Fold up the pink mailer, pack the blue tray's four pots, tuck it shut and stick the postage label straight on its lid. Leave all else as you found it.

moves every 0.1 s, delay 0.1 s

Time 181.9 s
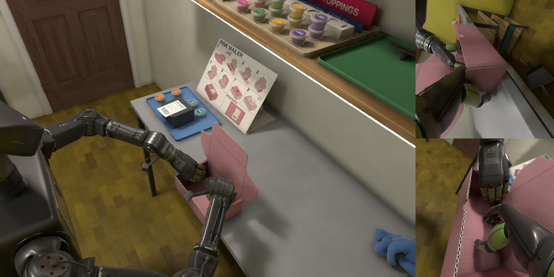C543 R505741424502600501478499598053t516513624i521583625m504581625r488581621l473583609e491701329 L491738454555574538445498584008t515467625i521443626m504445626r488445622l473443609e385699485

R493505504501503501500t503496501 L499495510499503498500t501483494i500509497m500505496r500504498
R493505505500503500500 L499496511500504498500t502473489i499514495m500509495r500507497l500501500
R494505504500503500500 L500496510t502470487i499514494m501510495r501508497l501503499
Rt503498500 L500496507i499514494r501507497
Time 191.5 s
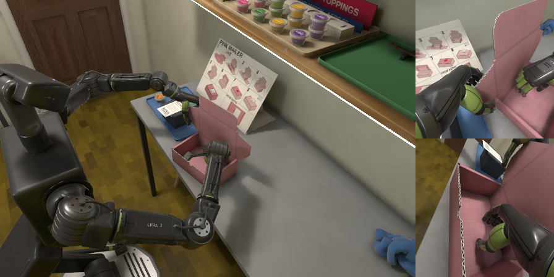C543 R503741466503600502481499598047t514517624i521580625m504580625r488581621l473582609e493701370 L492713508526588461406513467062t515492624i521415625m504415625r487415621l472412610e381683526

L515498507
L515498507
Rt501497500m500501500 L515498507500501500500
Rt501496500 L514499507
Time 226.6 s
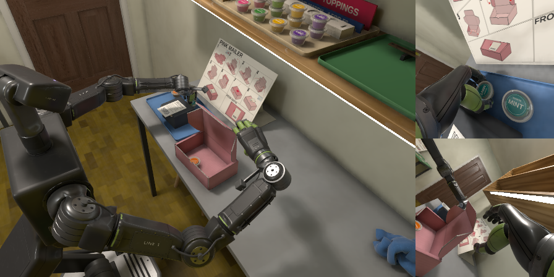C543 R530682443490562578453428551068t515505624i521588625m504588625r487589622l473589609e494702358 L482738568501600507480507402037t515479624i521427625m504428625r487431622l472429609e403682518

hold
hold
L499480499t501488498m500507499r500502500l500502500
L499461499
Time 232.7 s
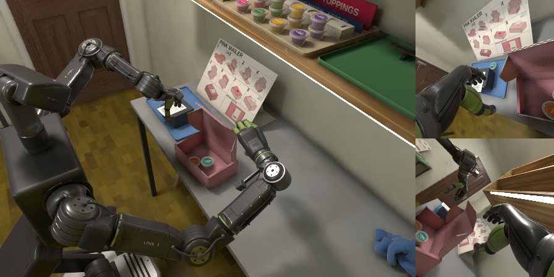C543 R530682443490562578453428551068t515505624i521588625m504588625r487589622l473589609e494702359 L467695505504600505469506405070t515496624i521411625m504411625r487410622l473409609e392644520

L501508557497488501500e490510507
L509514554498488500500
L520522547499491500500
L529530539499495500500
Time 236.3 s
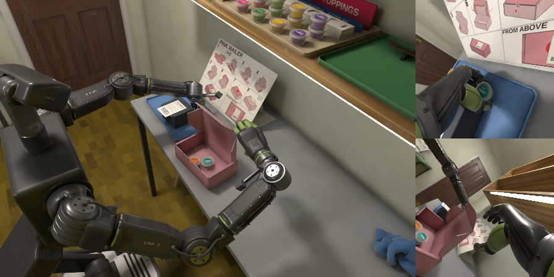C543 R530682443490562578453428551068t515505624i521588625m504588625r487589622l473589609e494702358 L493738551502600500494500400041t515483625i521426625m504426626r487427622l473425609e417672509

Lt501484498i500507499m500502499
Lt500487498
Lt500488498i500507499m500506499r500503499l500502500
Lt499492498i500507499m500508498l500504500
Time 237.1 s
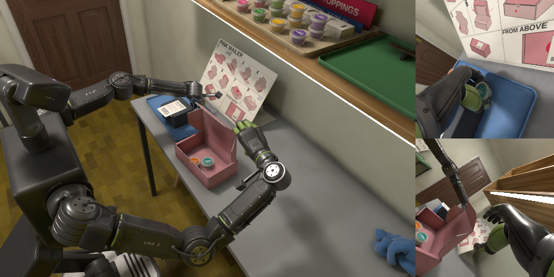C543 R530682443490562578453428551068t515505624i521588625m504588625r487589622l473589609e494702358 L493738551502600500494500400031t515477623i521433624m503429625r487432621l473433609e417672509

L497498499
L497498500
hold
hold
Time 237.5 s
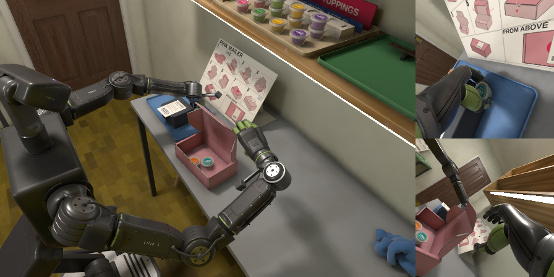C543 R530682443490562578453428551068t515505624i521588625m504588625r487589622l473589609e494702358 L493738551502600500495500400031t515477624i521433625m504429625r487432621l473434609e416672509

hold
L499479499t500490498
Re500499501 L499460499e498478502
L497452499i499504500
L494454495
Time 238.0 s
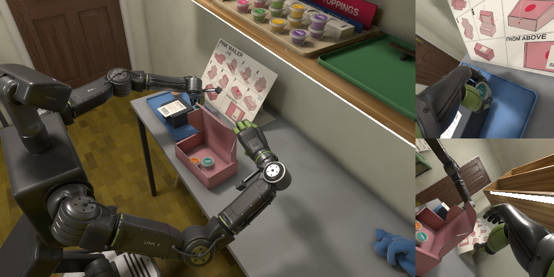C543 R530682443490562578453428551068t515505624i521588625m504588625r487589622l473589609e494702358 L493729551502600500494500400031t515477624i521433625m504429625r487432621l473434609e416667510

L486457484500503500500
L477459473500506500500t500492499i500504499r501500500
L470460467500508501500t500493499e467472516
L467462463500508501500i500503499
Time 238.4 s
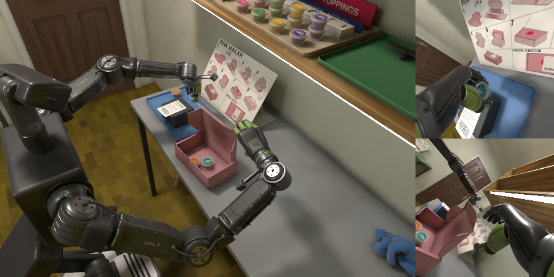C543 R530682443490562578453428551068t515505624i521588625m504588625r487589622l473589609e494702358 L486708542502600501489501401031t515477624i521433625m504429625r488432621l473434609e403653518

L468464459500508501500t500493499i500502499
L471467456500509501500
L475474451500516501500m500505499
L481481447501524502500e482487503
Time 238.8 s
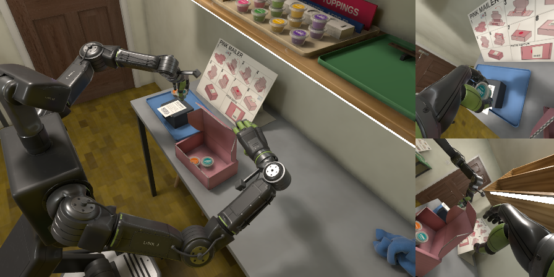C543 R530682443490562578453428551068t515505624i521588625m504588625r487589622l473589609e494702359 L473693524502600501474502403031t515477624i521433625m504429625r488432621l473434609e391645521

L487489443501531502500e488490501
L492496439501535502500t500491499i500504500m500506499e494495500
L495501439501536502500e500498499
L498504441501536502500
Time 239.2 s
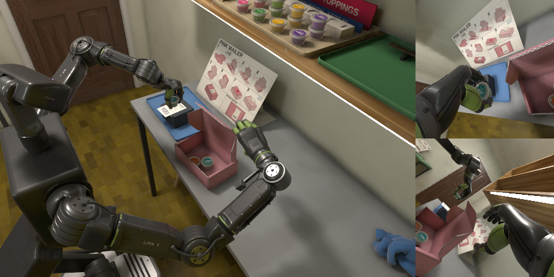C543 R530682443490562578453428551068t515505624i521588625m504588625r487589622l473589609e494702359 L468690498501600504433503426031t515477624i521433625m504429626r488432621l473434609e388642521

L505512449501534502500t500494499i499503499
L514522460500532502500t500496499i499501499m500505498
L525534478500525501500t500497500r499499500
L534544495500517500500m501504499e521525498
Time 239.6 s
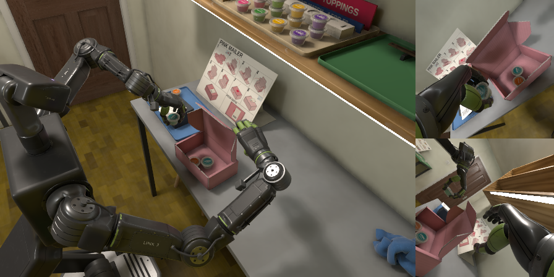C543 R530682443490562578453428551068t515505624i521588625m504588625r487589622l473589609e494701359 L472697479500600505406502466032t515478624i521433625m503430626r488432621l473434609e394647520

L536549505500512500500t500493499m501504499e521527497
L534549509500510500500i500501500r500501500e520529496
L524546508500506500500i500502500m500505499l499501500e515528497
L513542506t499495499e511525497
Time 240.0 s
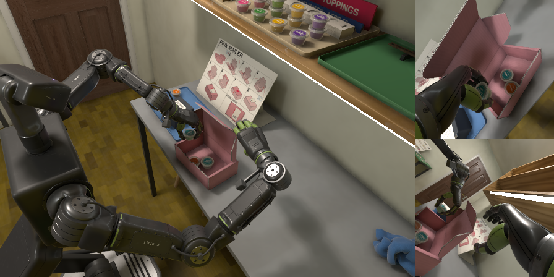C543 R530682443490562578453428551068t515505624i521588625m504588625r487589622l473589609e494701359 L486715481500600506402501482031t515478624i521433625m504430626r487431621l473434609e401656519

L506537503e507522498
L502533502t499496499i500501500e504519499
L500526501500501499500
L500520500t500497500m500503499
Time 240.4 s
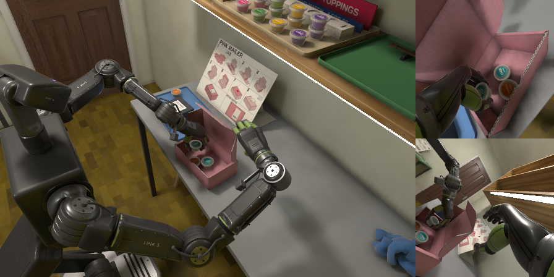C543 R530682443490562578453428551068t515505624i521588625m504588625r487589622l473589609e494702359 L489732482500600506401501484031t515479624i521434625m504431626r487432621l472435609e404665518

L500511500t500498500m500501500
Lt500501500i500499500m500499500r500499500l500499500
Lt500502500i500497500m500497500r500497500l500497500
Lt500505500i500495500m500495500r500494500l500494500
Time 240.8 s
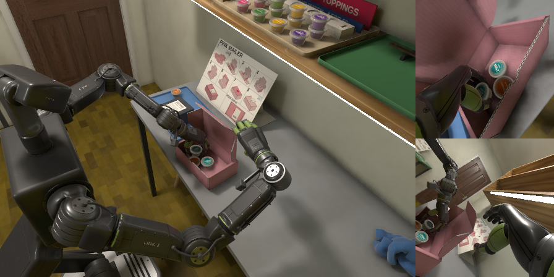C543 R530682443490562578453428551068t515505624i521588625m504588625r487589622l473589609e494702359 L490738482501600506401502485033t515480624i521434625m504430626r487432621l472435609e405669518

Lt500513500i500484501m500486500r500485500l499482501
Lt500511500r500488500l500484500
Lt500506500i500490500m500492499r500491500l501490499
Ll501495499
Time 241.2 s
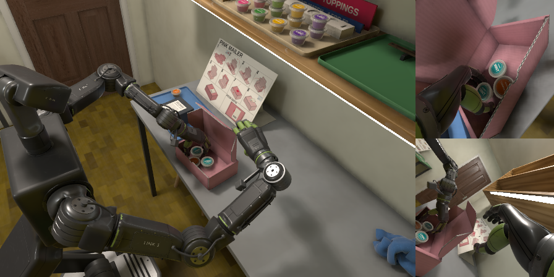C543 R530682443490562578453428551068t515505624i521588625m504588625r487589622l473589609e494702359 L490738482501600506401502485059t515491624i521418626m504416626r487417622l472417610e405669518

Lt500499500
hold
Ll500499500
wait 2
R494501498496505502500t500501500i500499500m500499500r500499500l500501500 L499486500
R489504496492511505500 L497473499t500505500i500495500m500495500r500495500l501498500
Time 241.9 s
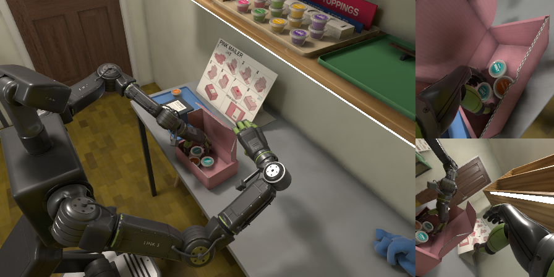C543 R530682443490563577454428552068t515505624i521588625m504588625r487589622l473589609e494703357 L490737483500600506401501485060t515491624i521416625m504415625r487415622l472413609e404668518

R487504495491513505500 L492461496e493477503
R487504496492513505500 L484457494i500496500
R487505496492513505500 L469460491l500499500
R487506497491512506500e497498477 L454468488l499499500
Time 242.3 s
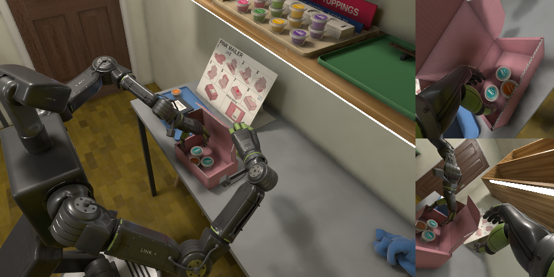C543 R525685441500572569472434569066t515506624i521587625m504587625r487588622l473590609e491706346 L485720480501600506401502485069t515495624i521411626m504410625r487410622l473411609e398658521

R487504498491512506500 L447471492l499498500
R488504498492512505500 L446473502500499500500
R488505498492512505500 L453479521499494500500e450491512
R488505499491512505500 L462487540498489501500
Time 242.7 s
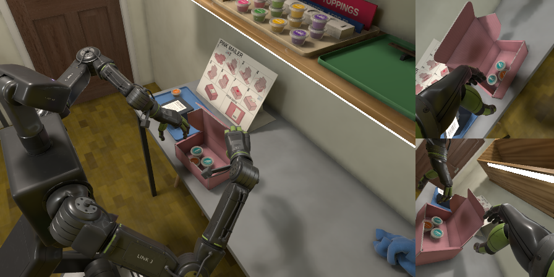C543 R521688440505580559489441580066t515506624i521587625m504587625r487588622l473590609e491704339 L465709478502600506401503484070t515496624i521411626m504410625r487410622l473410609e385654525

R488505500491513506500 L472494553498488501500
R488506500491513506500 L480498559499489501500
R486508500491512505500 L483499560499489501500
R484510502492512505500 L484499560499489500500
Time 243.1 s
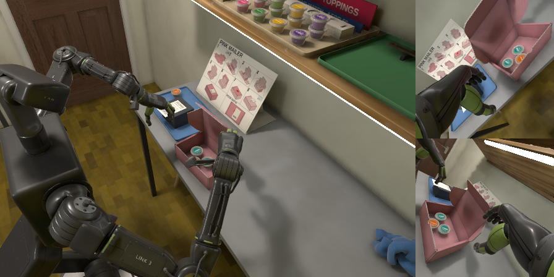C543 R516692439508588546510453588066t515506624i521587625m504587625r487588622l473590609e492701336 L452706499501600504405502468070t515496624i521411626m504410625r487410622l473410609e363656528

R482512503492512506500 L485500559499489500500e471505497
R479515505491513506500 L486501560499488500500
R478516508491513506500 L490502560499488499500
R479516509491512506500 L496505559500489499500
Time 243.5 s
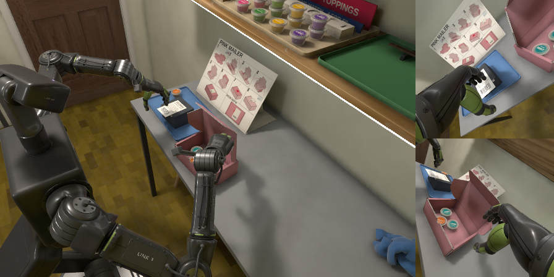C543 R507699440509595530533469589066t515506624i521587625m504587625r487588622l473590609e493701341 L445707529500600501414501450070t515496624i521411626m504410625r487410622l473410609e348660527

R480517509491512506500 L504509558500490500500
R480516509491513505500 L511512557500491500500
R480516509491513505500 L516514555500491500500
R480517508491512506500 L519516554500491499500e533498503
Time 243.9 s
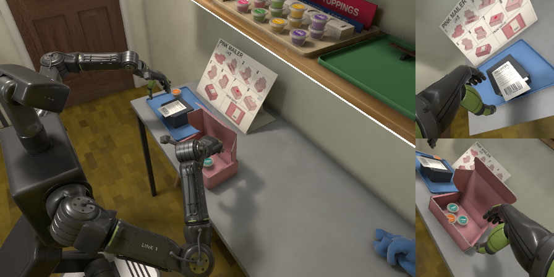C543 R500706444506598517550482585066t515506624i521587625m504587625r487588622l473590609e494702350 L447711553500600500421500439070t515496624i521411626m504410625r487410622l473410609e352661528

R480516508491512506500 L520516553500491499500e538502502
R480516508491512505500 L520515552500491499500e543506500
R482515507492511505500 L518515545500493499500
R485513506493509504500 L516512538500494499500
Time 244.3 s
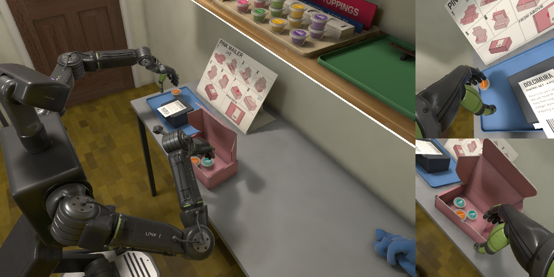C543 R490714447499600502568500574066t515506624i521587625m504587625r487588622l473590609e493703366 L455719580501600498431499428070t515496624i521411626m504410625r487410622l473410609e373664529

R487509505495508503500e499497518 L514509532500494499500
R492505502497504502500e501495510 L509505517
hold
R499499498500500500500
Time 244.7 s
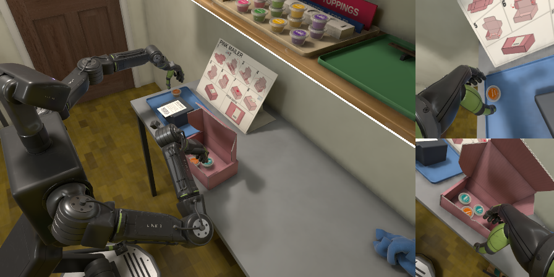C543 R486718449495600495574507567066t515506624i521587625m504587625r487588622l473590609e493702370 L460723592501600498436499423070t515496624i521411626m504410625r487410622l473410609e384667527

L500497497501500500500
R500502499 L501500498
R499513500 L501504499
R499523501 L501507499
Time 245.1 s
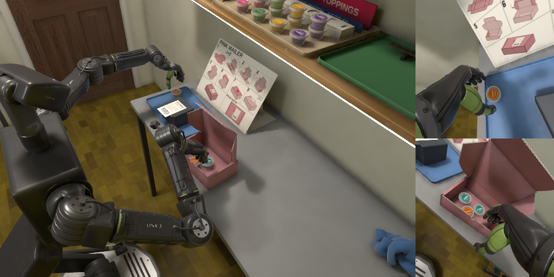C543 R485719449495600495574507567066t515506624i521587625m504587625r487588622l473590609e492704370 L460723592501600499436500423070t515496624i521411626m504410625r487410622l473410609e385668527

R499526501 L501508500
R498525500 L501508499
R498524500 L500509499
R498520501 L500508500
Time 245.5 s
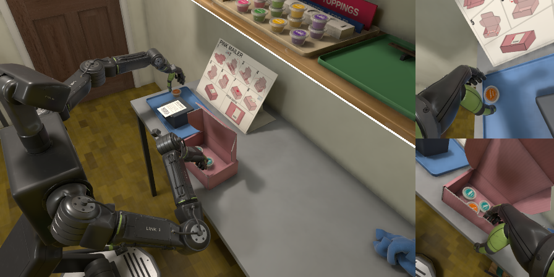C543 R485731450495600495574507567066t515506624i521587625m504587625r487588622l473590609e489709367 L460728592501600499436500423070t515496624i521411626m504410625r487410622l473410609e386670526

R496512504 L500507499
R494504506 L500506499
R494500507 L500505499
R494499508 L500504498
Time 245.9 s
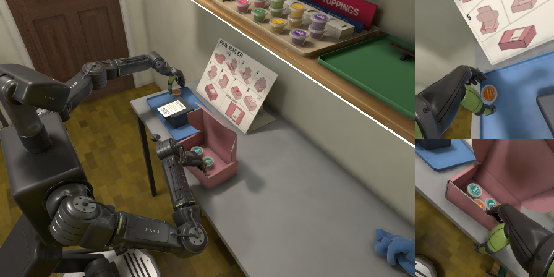C543 R483736452495600495574507567066t515506624i521587625m504587625r487588622l473590609e488711369 L461731593501600499436500423070t515496624i521411626m504410625r487410622l473410609e388672526

R497499508 L499504498
R500497506 L499504498
R502491499 L499504499
R502483493 L500504499
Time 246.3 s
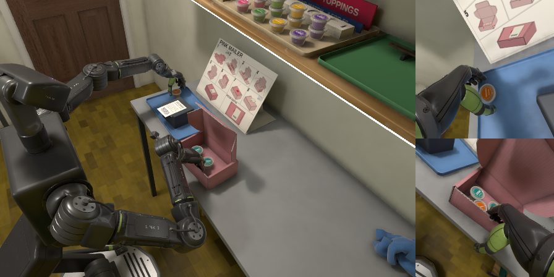C543 R482735456495600495574507567066t515506624i521587625m504587625r487588622l473590609e488710372 L461734593501600499436500423070t515496624i521411626m504410625r487410622l473410609e388673525

R502475490 L500504498
R503470491e509484501 L499504497
R502468492 L499504498
R502470493e510480503 L499503499
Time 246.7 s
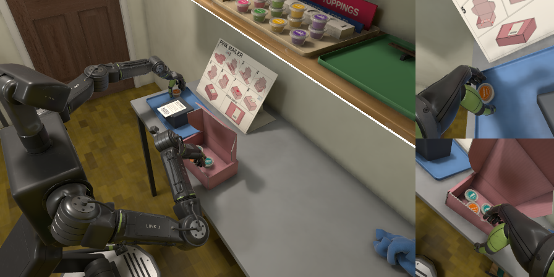C543 R484724452495600495574507567066t515506624i521587625m504587625r487588622l473590609e491705372 L461737593501600499436500423070t515496624i521411626m504410625r487410622l473410609e388675525

R501482495e507486501 L500501498
R500494497
hold
R500499499 Lt500493500i500507500m500507500r501507500l500506500
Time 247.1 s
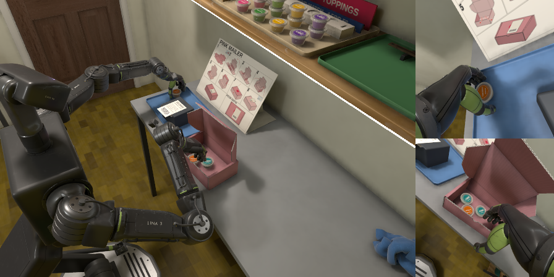C543 R484718451495600495574507567066t515506624i521587625m504587625r487588622l473590609e493701372 L461738593501600499436500423070t515496624i521411626m504410625r487410622l473410609e389675525

Lt500488500i500511500m500512500r501512500l500511500
Lt500488500i500511500m500512500r500512500l500511500
Lt500489500i500512500m500512500r500512500l499510500
Lt500490500i500505500m500505500r500505500l500504500
